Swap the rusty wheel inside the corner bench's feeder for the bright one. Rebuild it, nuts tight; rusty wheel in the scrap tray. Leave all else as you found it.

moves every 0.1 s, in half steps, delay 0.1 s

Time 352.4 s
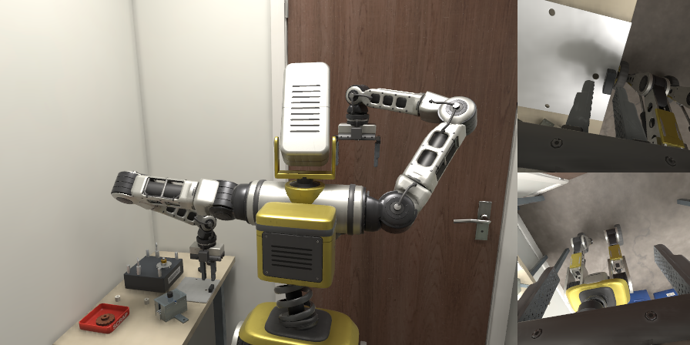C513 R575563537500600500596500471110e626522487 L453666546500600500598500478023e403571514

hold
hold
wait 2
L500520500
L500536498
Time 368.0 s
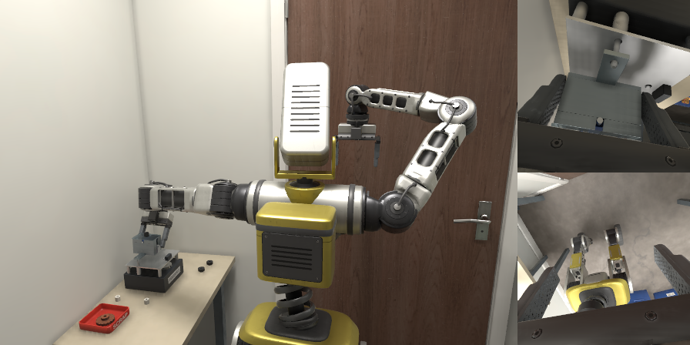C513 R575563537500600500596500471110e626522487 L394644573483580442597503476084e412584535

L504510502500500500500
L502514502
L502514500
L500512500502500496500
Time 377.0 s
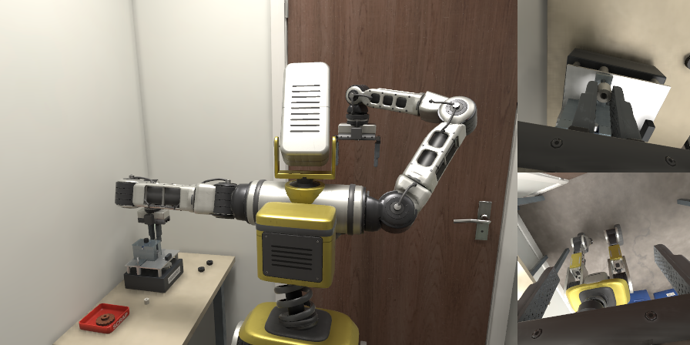C513 R575563537500600500596500471110e626522487 L397645584500600500597500476016e402574514

L500508500
L500516500
L500520500
L500520500
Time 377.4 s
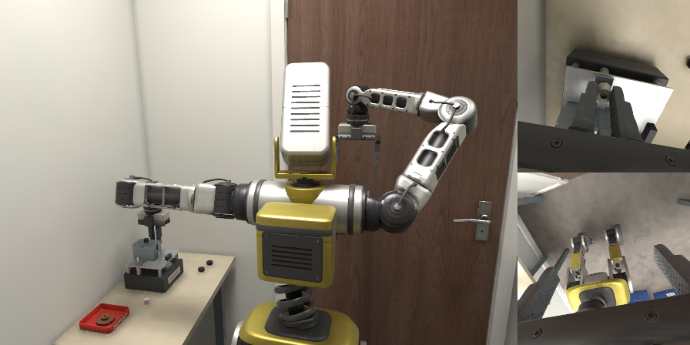C513 R575563537500600500596500471110e626522487 L396647584500600500597500476016e403575514

L500516500
L500510500
hold
hold
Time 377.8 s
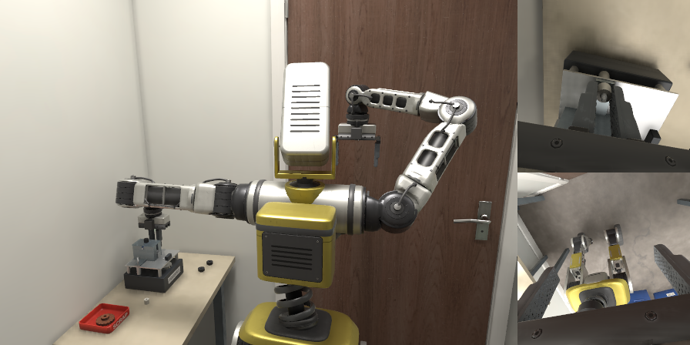C513 R575563537500600500596500471110e626522487 L396650584500600500597500476016e403575515

L500500500500500500515
hold
hold
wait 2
L500492500
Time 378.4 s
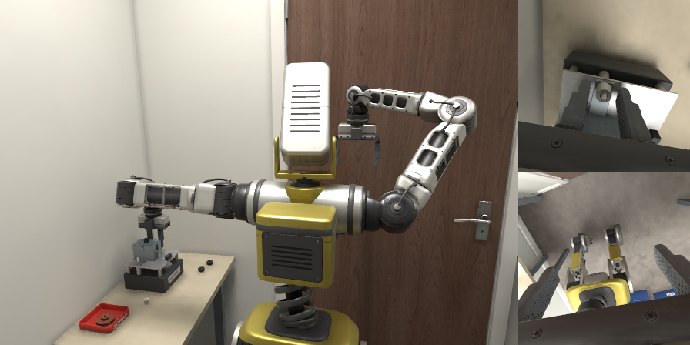C513 R575563537500600500596500471110e626522487 L396650584500600500597500476031e403575515

L500484500
L500472500
L502464498
L503450486
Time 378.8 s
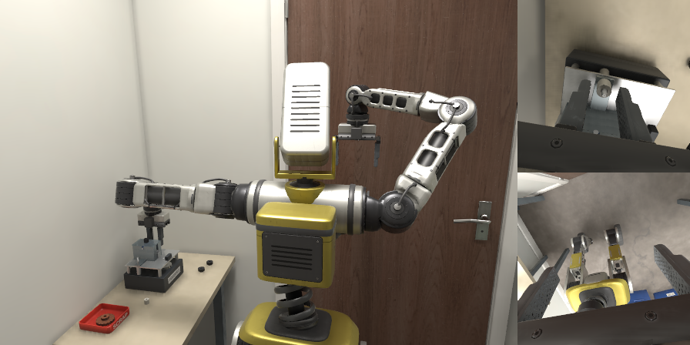C513 R575563537500600500596500471110e626522487 L397645584500600500597500475031e402574513

L503438470
L503434447e492484438
L505442427e493486424
L507472411
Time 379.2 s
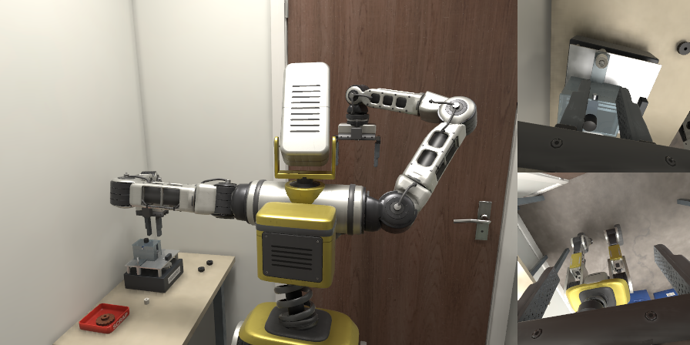C513 R575563537500600500596500471110e626522487 L397634577500600500597500475031e401571505

L507506405
L507536407
L508556415
L506568421e512498442
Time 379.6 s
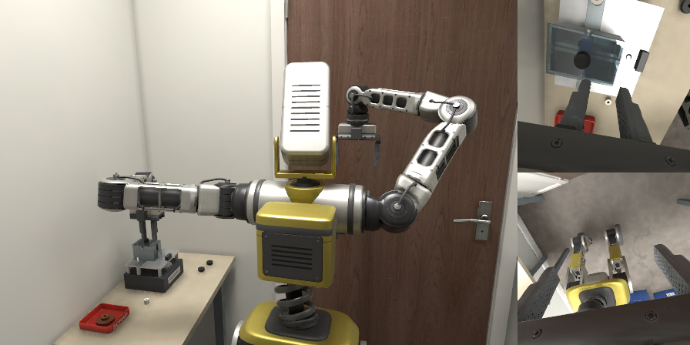C513 R575563537500600500596500471110e626522487 L398633557500600500597500476031e402567486

L505576427
L504580435
L504582439
L505580445e504506483
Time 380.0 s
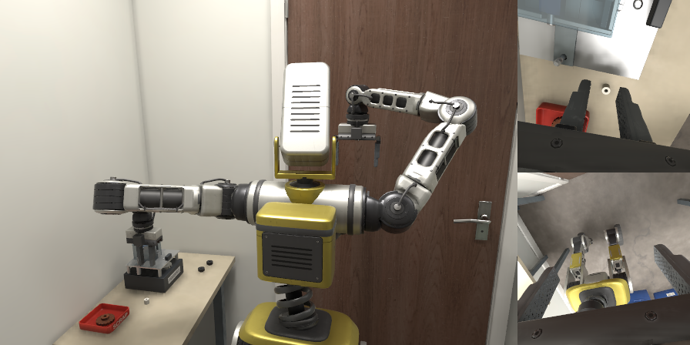C513 R575563537500600500596500471110e626522487 L400650541500600500597500476031e404566475

L503574451e503512486
L502558464
L502538478
L501518490
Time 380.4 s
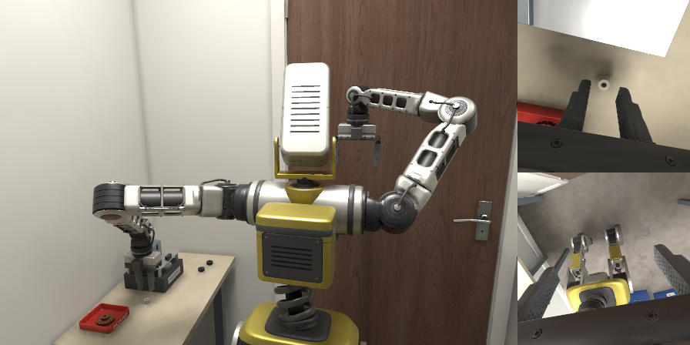C513 R575563537500600500596500471110e626522487 L400667530500600500597500476031e405568473

hold
hold
L500500500
L500504500
L500520500
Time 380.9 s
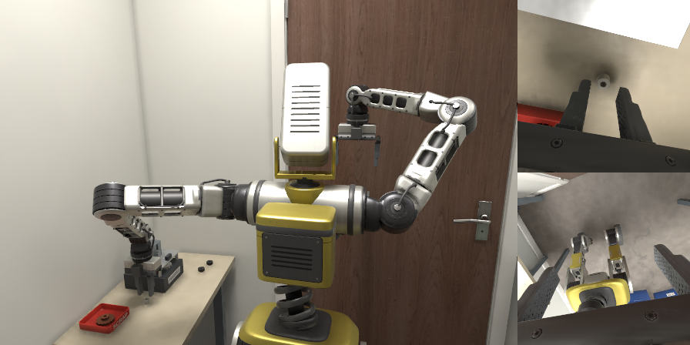C513 R575563537500600500596500471110e626522487 L401668529500600500597500476031e405568473

L500534500
L500532500
L500522500
L500510500
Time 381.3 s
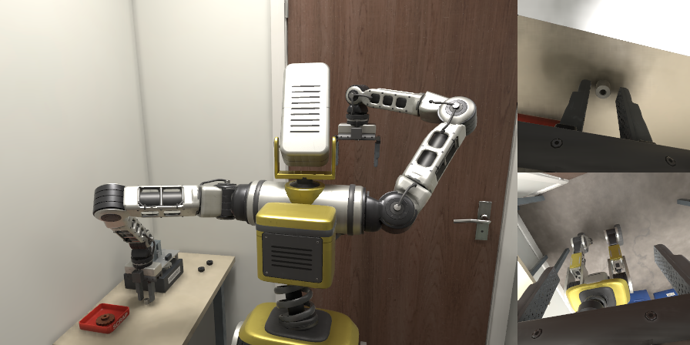C513 R575563537500600500596500471110e626522487 L400674529500600500597500476031e403570477

hold
L500500500
hold
L500500500500500502469
hold
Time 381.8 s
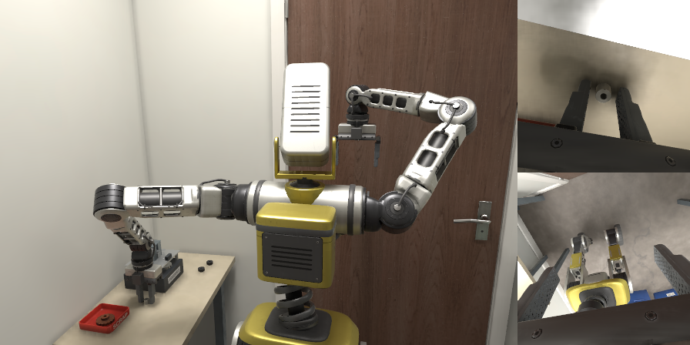C513 R575563537500600500596500471110e626522487 L400675529500600500597500476022e403570477

hold
hold
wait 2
L500488500
L498474500e506496481
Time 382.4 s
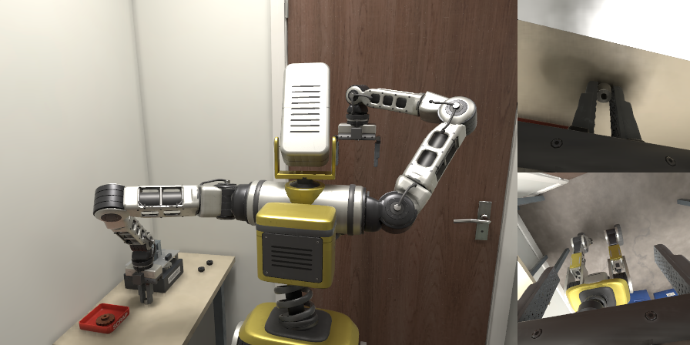C513 R575563537500600500596500471110e626522487 L401675529499600500597501476016e403570477

L497456506
L493438515
L485424528
L478416540e502490498
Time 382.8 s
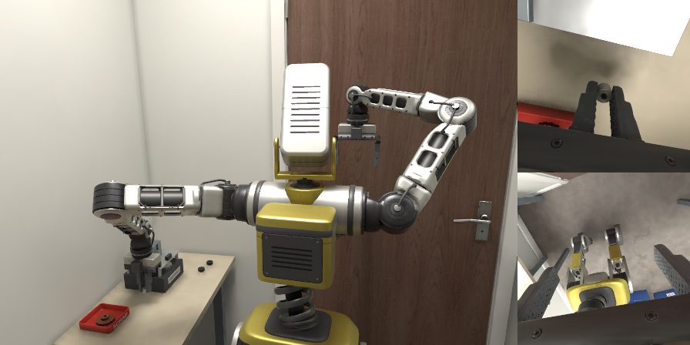C513 R575563537500600500596500471110e626522487 L399663532499600500597501476016e405568473

L473418549e497498508
L469424555500498500500e492500523
L470434559
L471446557
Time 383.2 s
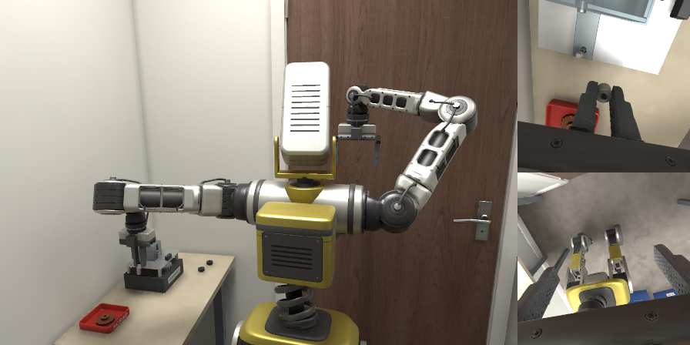C513 R575563537500600500596500471110e626522487 L392644545499600500597501476016e404566477

L476466545
L481482532
L490492519
hold
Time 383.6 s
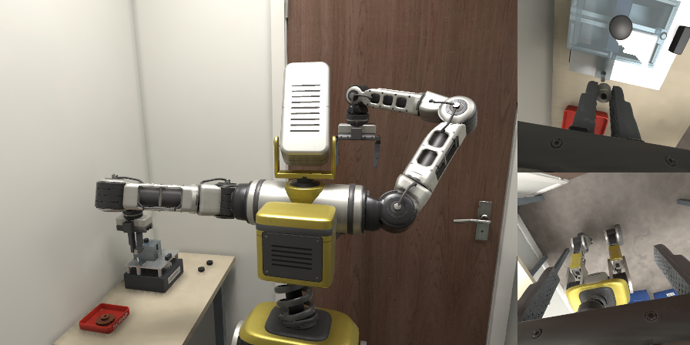C513 R575563537500600500596500471110e626522487 L389639552499600500597501476016e402566482

hold
hold
L500510500
L502518500
L502520500
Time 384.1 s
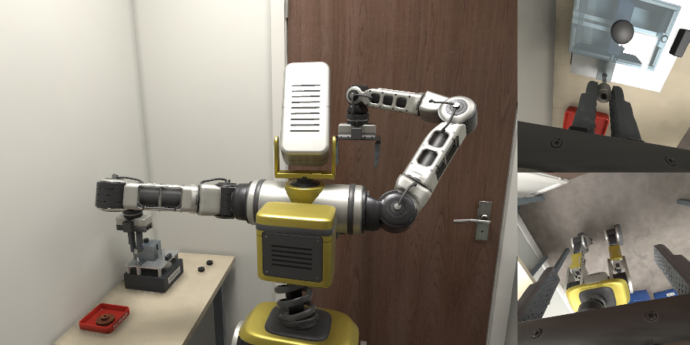C513 R575563537500600500596500471110e626522487 L389640552499600500597501476016e402567484

L500518500
L500516500
L500514500
L500508500
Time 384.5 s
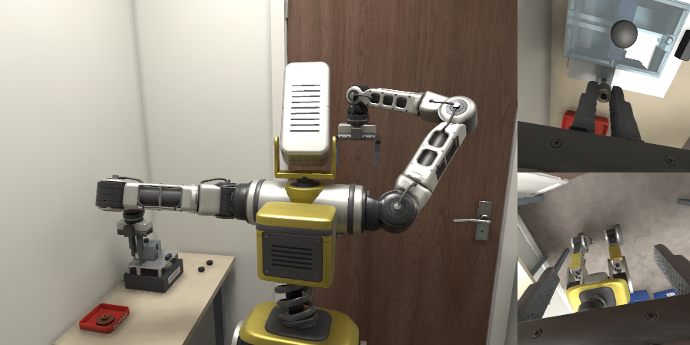C513 R575563537500600500596500471110e626522487 L389644552499600500597501476016e402567485

hold
hold
L500508500
L500516500
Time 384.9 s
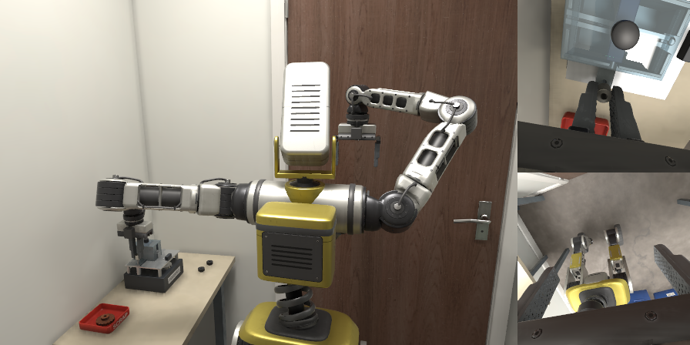C513 R575563537500600500596500471110e626522487 L389645552499600500597501476016e402567485

L500522500
L500520500e498510504
L500514500
L500508500
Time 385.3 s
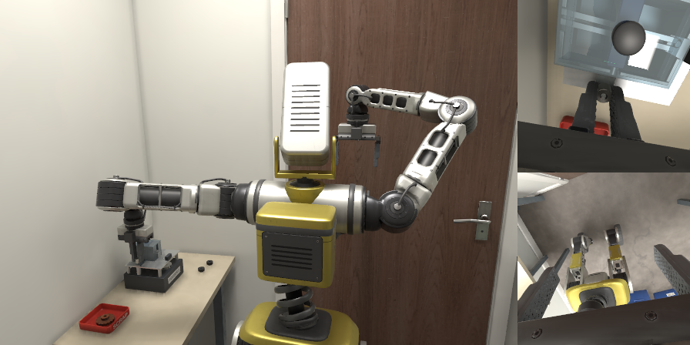C513 R575563537500600500596500471110e626522487 L389649552499600500597501476016e402568486

L500504500
hold
hold
L500502500500500500516
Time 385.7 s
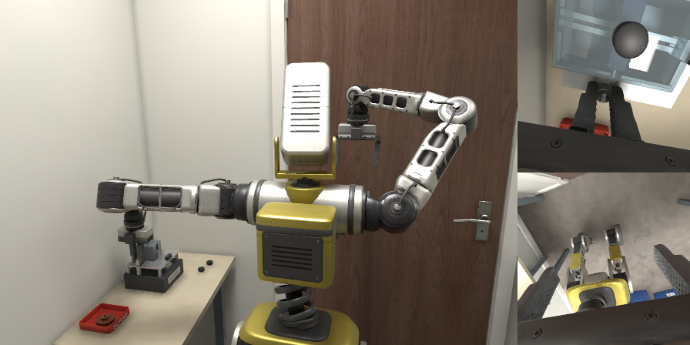C513 R575563537500600500596500471110e626522487 L389650552499600500597501476016e402569486

hold
hold
hold
L500496500
L500488500
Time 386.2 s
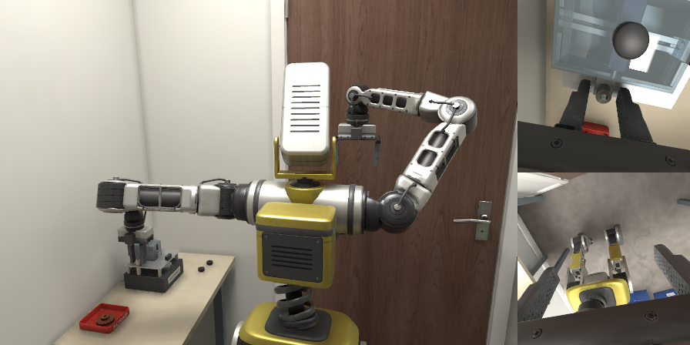C513 R575563537500600500596500471110e626522487 L389650552499600500597501476032e402569486

L500478498
L500468500
L504456504500494500500
L513440509500484500500
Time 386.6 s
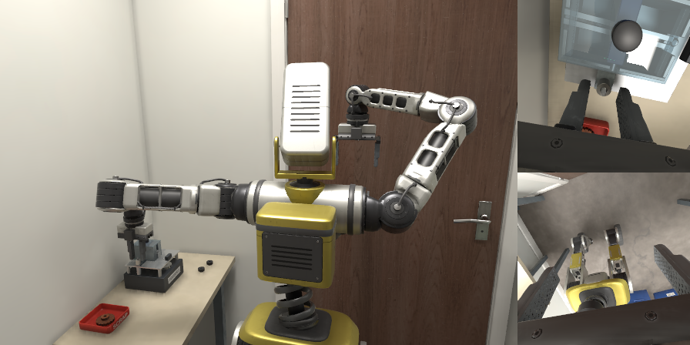C513 R575563537500600500596500471110e626522487 L389645552499600500597501476032e402568485

L532434519500474500500e500496502
L558442534500466500500e497502514
L575468547500462500500
L584502552500462500500
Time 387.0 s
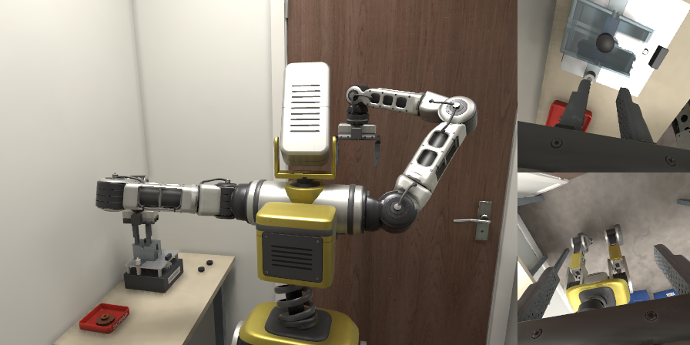C513 R575563537500600500596500471110e626522487 L396632556499600500600501494032e402566485

L584528552500462498500
L581544550502462498500
L577556547500462500500
L573564545500462500500
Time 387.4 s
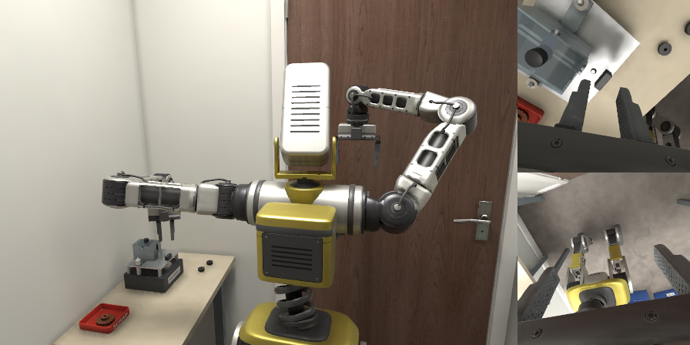C513 R575563537500600500596500471110e626522487 L414637568499600500597501523032e401568498

L569570543502462500509
L564574540502462500500
L558576536502464498500
L551578531500466498500
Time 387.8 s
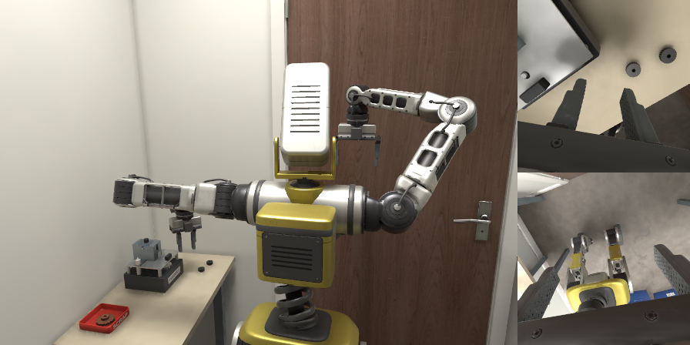C513 R575563537500600500596500471110e626522487 L429652577499600500587501549041e403574514

L539568524500470500500
L526552516502478500500
L513530509502486500500
L504512502
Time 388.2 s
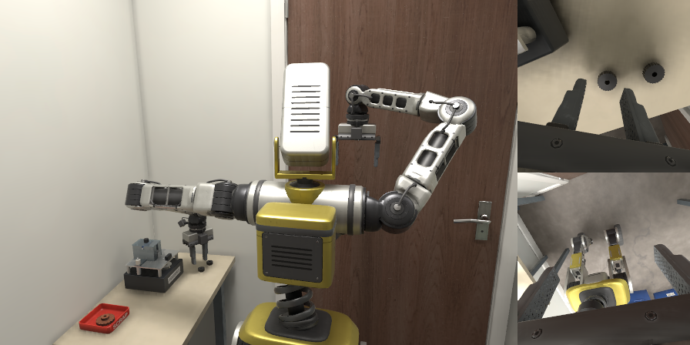C513 R575563537500600500596500471110e626522487 L439667582500600500573500568041e407581526

L500502500
hold
hold
L500518500
L500536500
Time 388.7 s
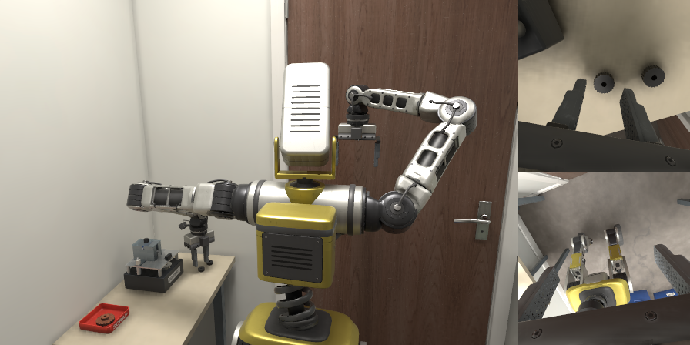C513 R575563537500600500596500471110e626522487 L439668583500600500572500569041e407581526

L500534500
L498520502
L500510500
hold
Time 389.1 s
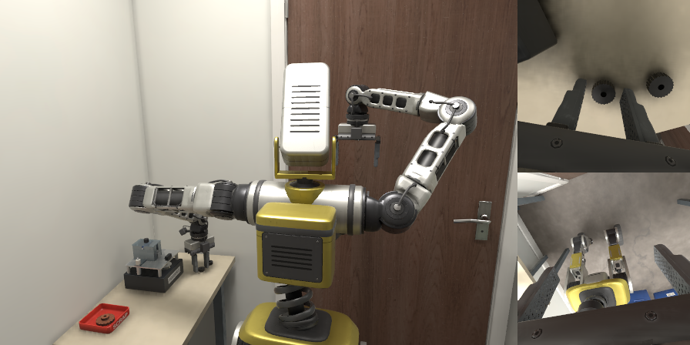C513 R575563537500600500596500471110e626522487 L439675583500600500572500569041e408584528

hold
hold
L500500500500500500460
hold
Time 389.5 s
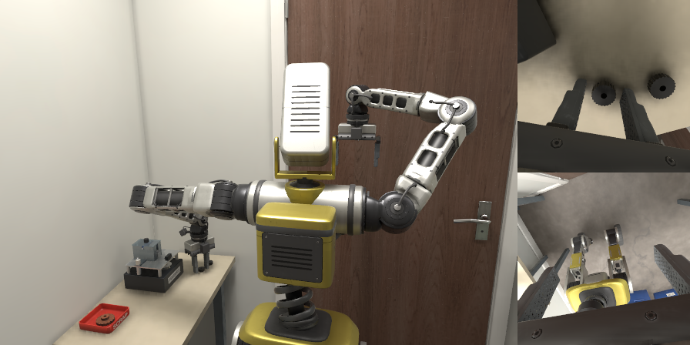C513 R575563537500600500596500471110e626522487 L439675583500600500572500569025e408584528

hold
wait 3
L500488500
L498474498500498500500
L487460493500486500500
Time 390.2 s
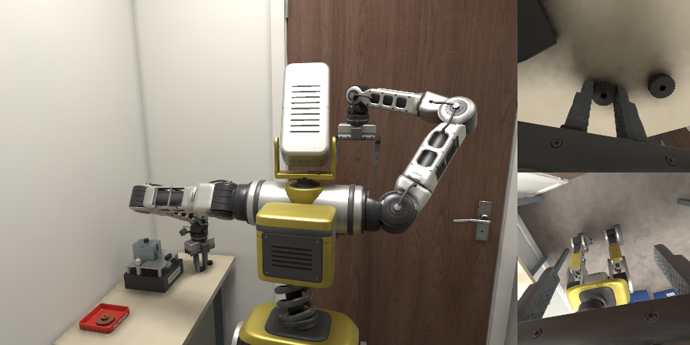C513 R575563537500600500596500471110e626522487 L439674583500600500572500569025e408583528

L479452486500474500500
L470448481500466500500
L468446479500464500500
L466446479500464500500
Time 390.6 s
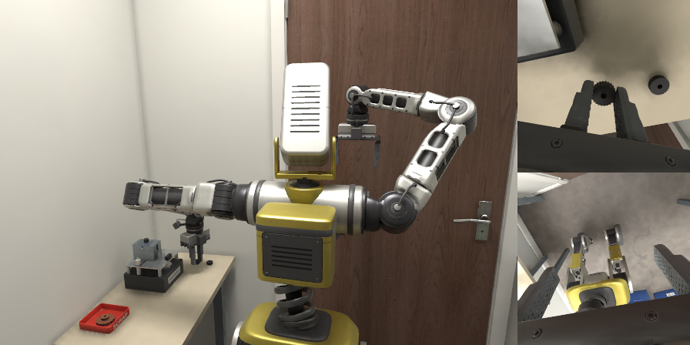C513 R575563537500600500596500471110e626522487 L434663579500600501557500582025e404577519

L464448477500464500500
L464450477498464500500e488484455
L463452475498466500500
L461454476500466500500
